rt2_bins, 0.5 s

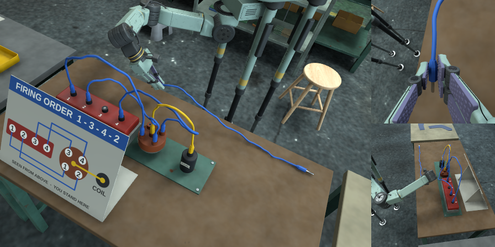R 630 257 960, -53 23 -82, 62 76 -19, 14. Base. Camera 940 1063 1742, -33 -56 -76, -92 36 13

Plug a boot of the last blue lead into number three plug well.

0 150 152 174 174 201 94 254 128 128 128
